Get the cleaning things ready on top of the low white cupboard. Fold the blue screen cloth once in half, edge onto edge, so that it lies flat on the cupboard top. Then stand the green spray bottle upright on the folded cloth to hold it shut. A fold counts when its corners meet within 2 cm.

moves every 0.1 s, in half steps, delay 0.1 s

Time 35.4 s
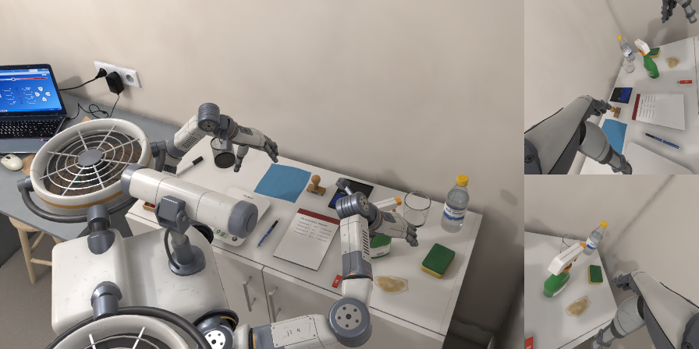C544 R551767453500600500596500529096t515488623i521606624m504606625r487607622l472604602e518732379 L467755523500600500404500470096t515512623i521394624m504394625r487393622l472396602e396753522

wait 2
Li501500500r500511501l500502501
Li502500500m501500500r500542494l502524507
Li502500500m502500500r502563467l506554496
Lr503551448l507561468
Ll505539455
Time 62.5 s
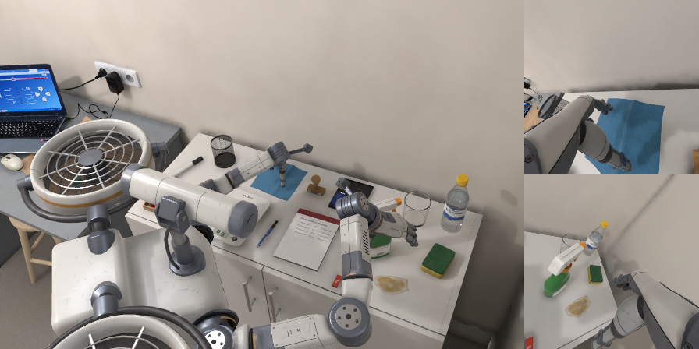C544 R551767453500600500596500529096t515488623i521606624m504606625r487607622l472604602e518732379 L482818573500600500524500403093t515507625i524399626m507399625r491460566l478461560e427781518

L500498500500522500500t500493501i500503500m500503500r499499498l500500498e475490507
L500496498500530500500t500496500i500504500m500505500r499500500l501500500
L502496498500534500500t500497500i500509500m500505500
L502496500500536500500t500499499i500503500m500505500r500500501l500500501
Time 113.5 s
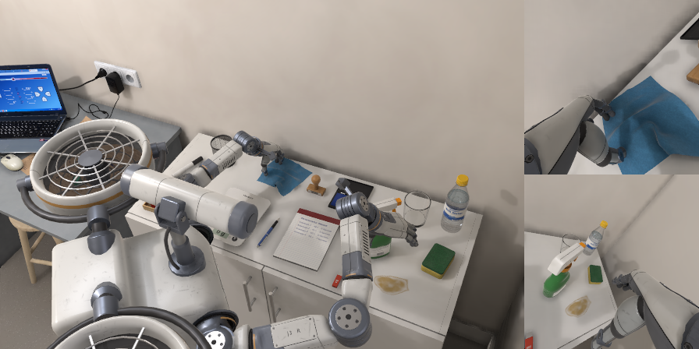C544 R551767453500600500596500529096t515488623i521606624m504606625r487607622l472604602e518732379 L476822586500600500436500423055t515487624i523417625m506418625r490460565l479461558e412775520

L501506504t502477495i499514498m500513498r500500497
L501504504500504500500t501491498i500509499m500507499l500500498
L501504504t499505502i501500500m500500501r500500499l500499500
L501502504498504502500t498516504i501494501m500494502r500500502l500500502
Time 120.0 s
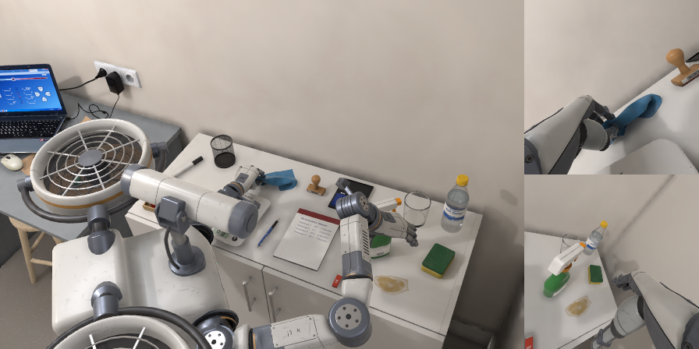C544 R551767453500600500596500529096t515488623i521606624m504606625r487607622l472604602e518732379 L462819567528580553463560429000t518452621i522441626m504456620r490457556l478459551e398805473

hold
Lt501481490i498519492m501503498r499500501
L498498500502500500500t499494497i500511496m502497501r500501504l500500502
Lt497511502i501501498m502486504r500502508l501502507
L500498500t497516504i501498499m501485505r500501506l500501505
L500496500t495524504i500493499m502478505l500501503
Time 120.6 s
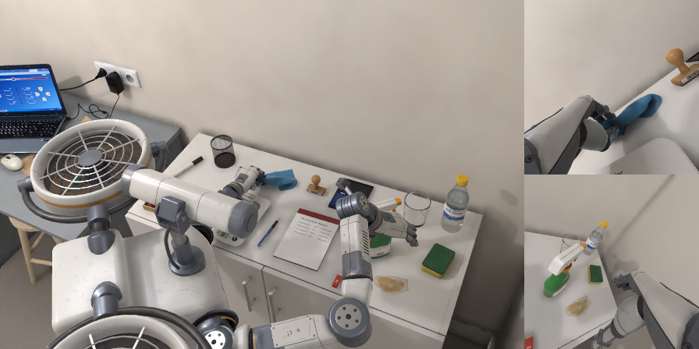C544 R551767453500600500596500529096t515488623i521606624m504606625r487607622l472604602e518732379 L462819567528580554463560429000t519454621i523440625m505450622r490459561l479460556e398805473

L500494500498500500500t497517503i501494501m502486503r500500502l500500502
L499492496495500503500t499511500i500492500m501489500r500500502
L501488494493500506500t500504500m500497500r500500502
L500480492487500507500t501506500i500492500m500494500l500500501
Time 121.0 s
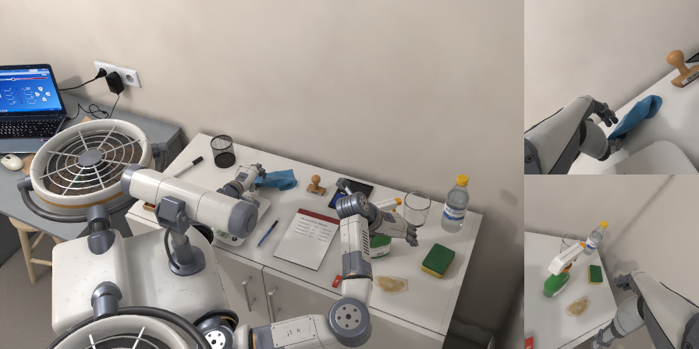C544 R551767453500600500596500529096t515488623i521606624m504606625r487607622l472604602e518732379 L462817566527581552462558428029t515475624i524433625m507431625r490459564l478460558e397804474

L500474492482500510500t500504500i500495500m500497500r500501501
L503464493476500513500t500509500i500491500m500491500
L505460495472500514500t500504500i500496500m500496500l501501501e497470574
L505462497474500514500t500506500i500494500m500494500e503470571
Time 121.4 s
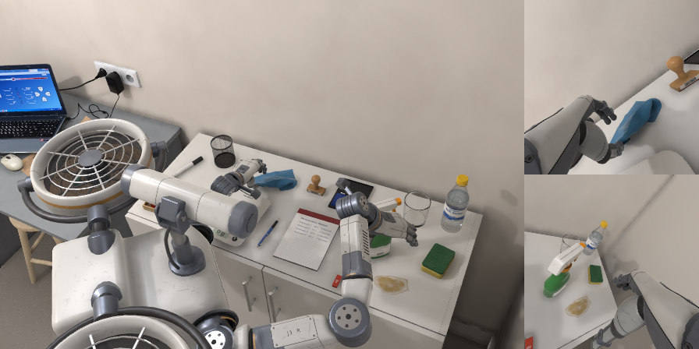C544 R551767453500600500596500529096t515488623i521606624m504606625r487607622l472604602e518732379 L463811564520590539459544420043t515482624i524424625m507424626r490460566l478460559e396801481

L504472497480498512500e508474556
L502484498489498506500e506486529
L502494500
hold
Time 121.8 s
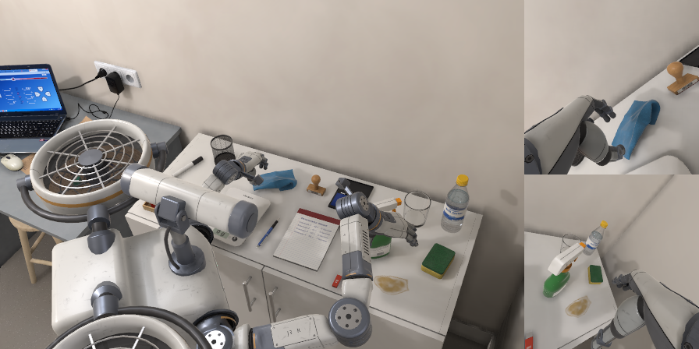C544 R551767453500600500596500529096t515488623i521606624m504606625r487607622l472604602e518732379 L463807563514595528457531415051t515486624i524420625m507420626r490460566l479461560e397796493

hold
L509504502496496501500t500498500m500501500
L519508504492490502500t501492499i500503500m500504499l500500499
L534510507489482504500t500496500i500504500m500504500l500499500
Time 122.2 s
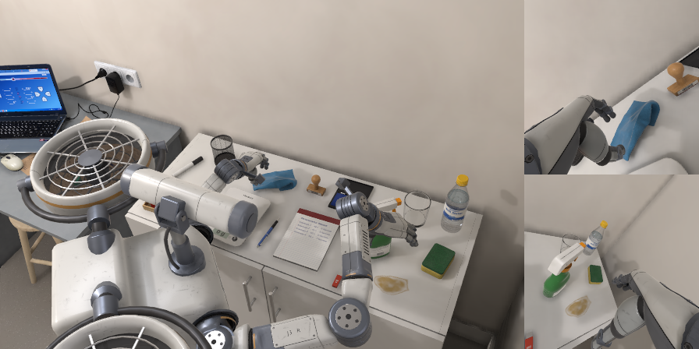C544 R551767453500600500596500529096t515488623i521606624m504606625r487607622l472604602e518732379 L465807563513596526458529414050t515485624i524420625m507420626r490460566l479461560e398796494

L544512507487476505500t501491499i500505500m500504499r500500499l500500499
L549512508484472503500t500499500i500504500m500503500r500500501l500500501
L549512508484472503500t500493499i500504499m500504499r500500499l500500499
L549512510485472505500t499500500i500504500m500504500r500500501l500500501
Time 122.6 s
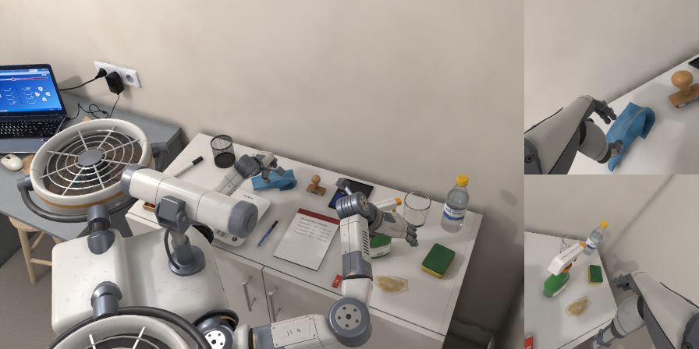C544 R551767453500600500596500529096t515488623i521606624m504606625r487607622l472604602e518732379 L474810564507598517474518405038t516478624i524425625m507425625r490460566l479461560e410796501

L549514510485472505500t500493499i500504499r500500499l500500499
L549514510484472503500t500500501i500503501m500503501r500500501l500500501
L547512509484472503500t501493499i500503500m500503499r500500499l500500499
L536510507488478502500t501482495i499509498m499509497r500500497l501500498
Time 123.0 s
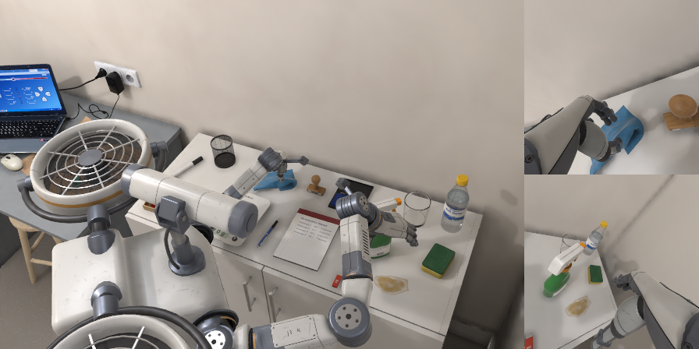C544 R551767453500600500596500529096t515488623i521606624m504606625r487607622l472604602e518732379 L485813566501600505494505400030t515474624i524430625m507430625r490460566l478461559e427794507

L523506503492486502500t500497500i500502500m500502500r500499500l501500500
L513504501t499507502i500498501m500498502r500500501
hold
Lr500500501
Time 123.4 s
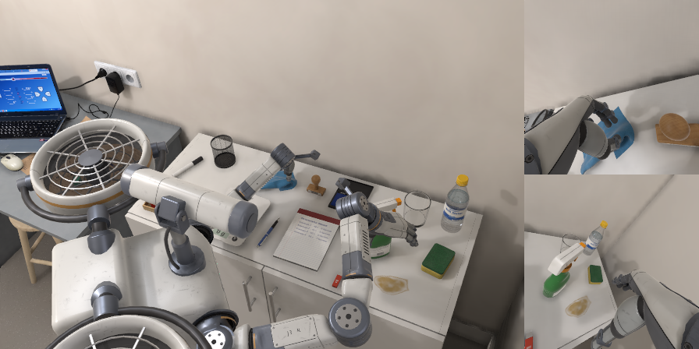C544 R551767453500600500596500529096t515488623i521606624m504606625r487607622l472604602e518732379 L490815566499600500503500400024t515471624i523432625m506432625r490460565l479461559e437791508

hold
L500500502t500503500i500498500m500498500
L503508504500508500500
L505516505500514500500
L506524507500516498500
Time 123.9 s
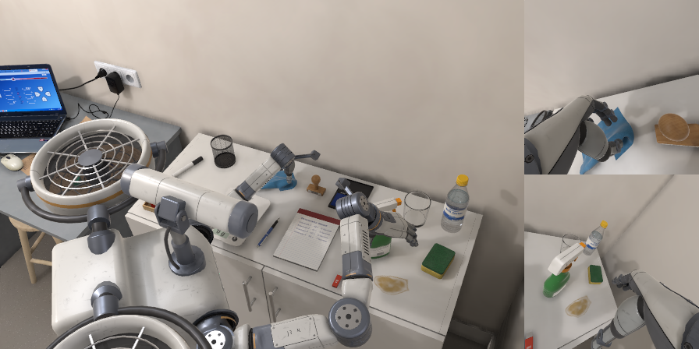C544 R551767453500600500596500529096t515488623i521606624m504606625r487607622l472604602e518732379 L490815566500600500500500400032t515477624i523430626m506429626r490460566l479461559e437792508

L504524507500514500500
L503524504500510500500
L502520502
L500516500
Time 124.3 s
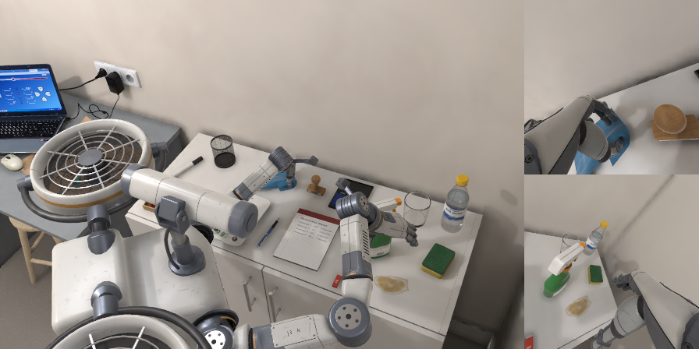C544 R551767453500600500596500529096t515488623i521606624m504606625r487607622l472604602e518732379 L491820568500600500490500400033t515477624i523429626m506429626r490460566l479461559e434792508

L500512500
hold
L500506498
Lt501499500i500501500m500501500
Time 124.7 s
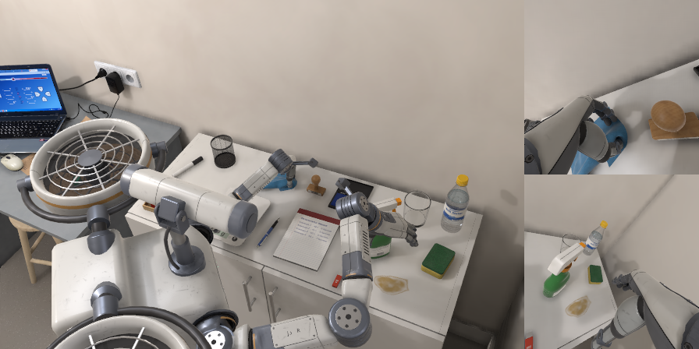C544 R551767453500600500596500529096t515488623i521606624m504606625r487607622l472604602e518732379 L491822568500600500490500400034t515478624i523429626m506429626r490460566l479461559e434793507

Lt501493499i500504499m500504499r500500499l500500499
L500506498t501486498i500507499m500507498r500500497l500500497
Lt502483496i499508498m500508497
Lt502484495i499508498m500508497r500500497
L500504498t501489497i499507499m500506499r500500497l501499498
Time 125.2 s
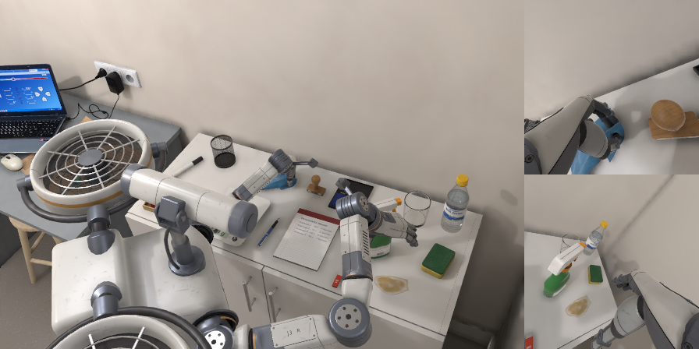C544 R551768453500600500596500529096t515488623i521606624m504606625r487607622l472604602e518732379 L491822568500600500490500400015t516466622i523436624m506435624r490460564l479461557e434793507

L501502496t500498500i500502500m500502500l501499498
Lt499500501i500502500m500502500r500500497l501499498
L500502498t499502502m500501501r500500497l500500498
L500502498t499502501i500500501l500500498
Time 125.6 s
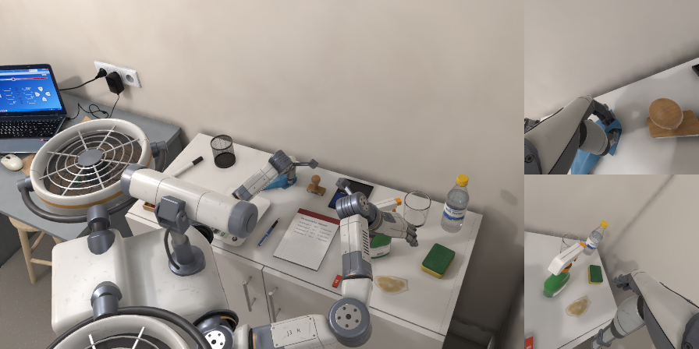C544 R551767453500600500596500529096t515488623i521606624m504606625r487607622l472604602e518732379 L491823567500600500490500400002t516458620i522441623m506440623r490460561l479460555e434793507

Lt500502501r500499497l500500498
L500502498t500503501i501500501
Lt500501501l500499499
L500504498t500499500i500501500m500501500r499499499
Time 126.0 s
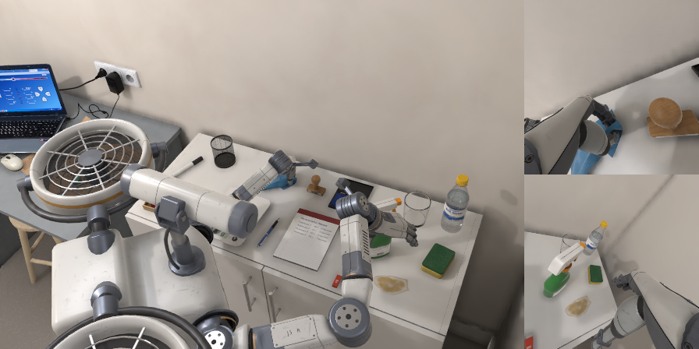C544 R551767453500600500596500529096t515488623i521606624m504606625r487607622l472604602e518732379 L491822567500600500490500400004t516460622i523442624m506441624r491459557l479460552e434794507

L499504496t500496499i500502500m500503500r499498500
Lt501489496i499506499m499506498
Lt502484494i499508498m499508497r500499500
L500504498t502480491i498510496m499510495
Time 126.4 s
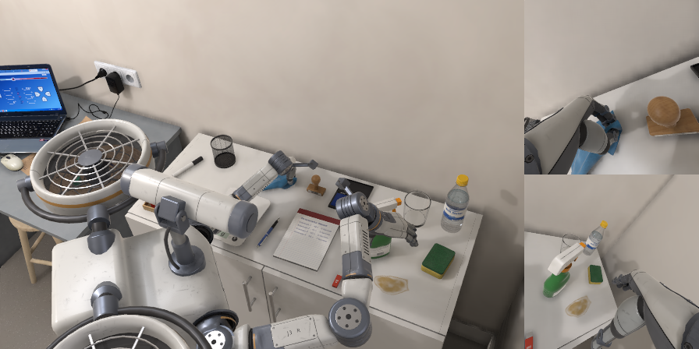C544 R551767453500600500596500529096t515488623i521606624m504606625r487607622l472604602e518732379 L491822566500600500490501400000t516457621i523445624m506445623r490457557l479459552e434794507

L499504496t503479489i498512495m500510495r500500499l500499499
L499504496t503477488i498514494m500511495
L499504496t503476487r500499499
Lm498512494
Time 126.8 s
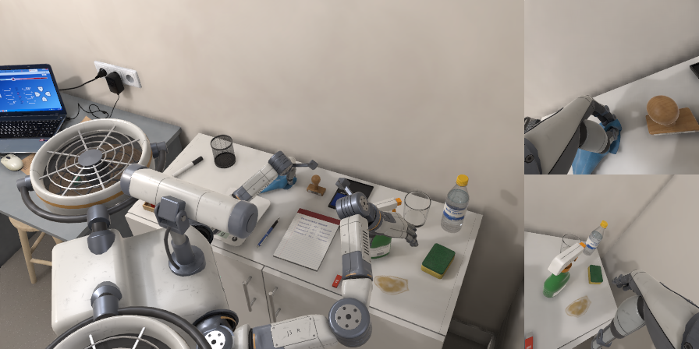C544 R551767453500600500596500529096t515488623i521606624m504606625r487607622l472604602e518732379 L491822566500600500490500400000t516456621i524445624m507446623r490457556l478458551e433794506

Lt503475487i497515494m498513494
hold
hold
Lt502474487i495515494m500511494
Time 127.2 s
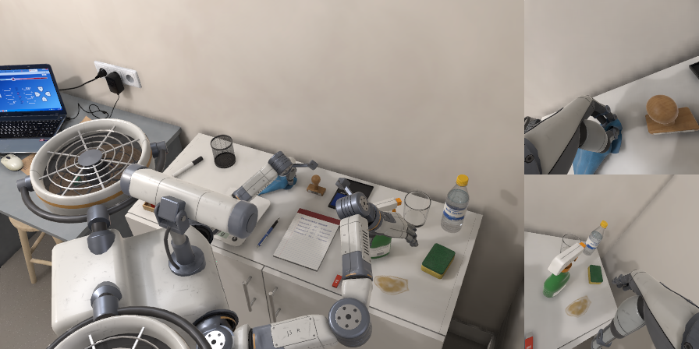C544 R551767453500600500596500529096t515488623i521606624m504606625r487607622l472604602e518732379 L491822566500600500490500400000t518456622i525445624m506448623r490457556l478458551e433794506

Lt502474486m499512493
Li495516493
Lt501473486i496518493
Li497518492
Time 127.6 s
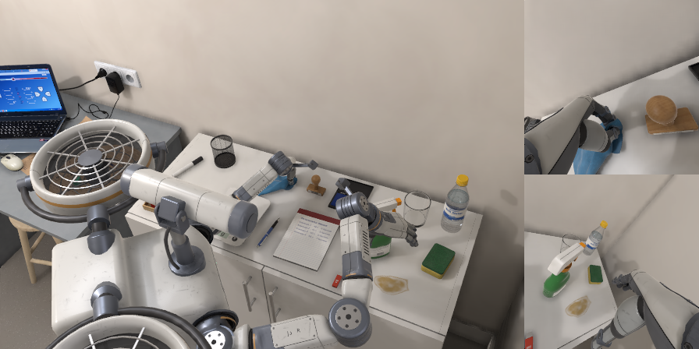C544 R551767453500600500596500529096t515488623i521606624m504606625r487607622l472604602e518732379 L491822566501600500490501400000t519456622i522443625m508448624r490457556l478458551e433794506

hold
Li499519492
Lm497513493
L500502500
L500498500500500502500
L498490502502502502500t501473485
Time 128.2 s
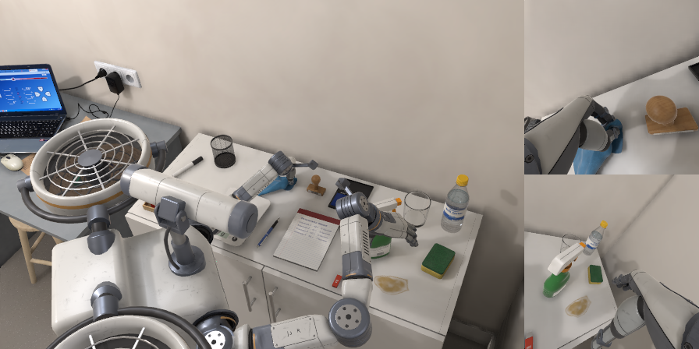C544 R551767453500600500596500529096t515488623i521606624m504606625r487607622l472604602e518732379 L491822565500600500490500400000t518455622i521443626m506450623r490457556l478458551e433794506

L498480502504504499500
L500470502508506498500
L501466504512508498500
L502462508514508499500
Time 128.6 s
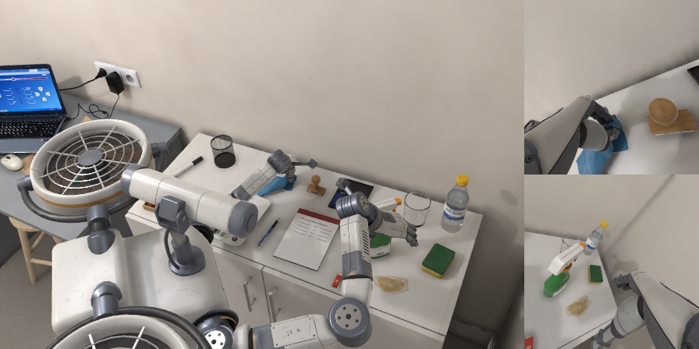C544 R551767453500600500596500529096t515488623i521606624m504606625r487607622l472604602e518732379 L491818566501600504488504401000t518455622i520443626m505451623r490457556l478458551e433794507

L502460508516510499500e482492512
L501462506516510497500
L499468504514510497500
L501476504510508498500
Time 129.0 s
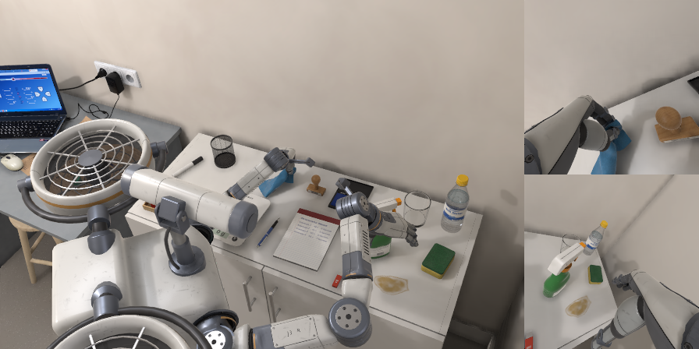C544 R551768453500600500596500529096t515488623i521606624m504606625r487607622l472604602e518732379 L491810568503599515481515403000t518455622i520443626m505451623r490457556l478458551e429792509

L500486502506504499500
L500494500504502499500
hold
hold
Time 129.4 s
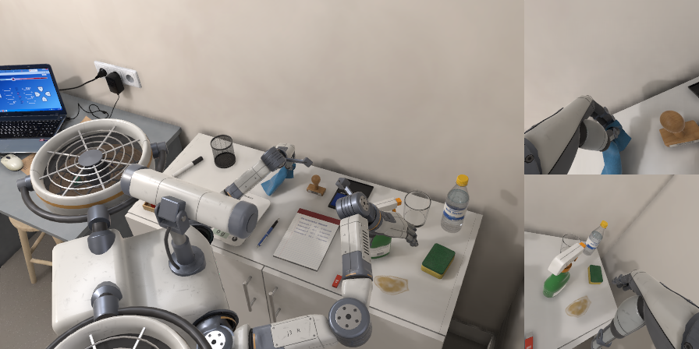C544 R551767453500600500596500529096t515488623i521606624m504606625r487607622l472604602e518732379 L491806568504598520478521405000t518455622i520443626m505451623r490457556l478458551e427792509

hold
hold
hold
L496496509500494500500
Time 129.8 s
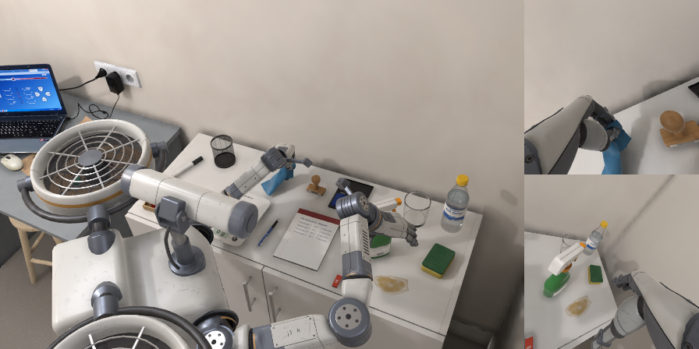C544 R551767453500600500596500529096t515488623i521606624m504606625r487607622l472604602e518732379 L491806568504598521477521405000t518455622i520443626m505451623r490457556l478458551e427792509

L490492519500488500500
L483490528502480500500
L478492533504474499500
L480498539506472499500
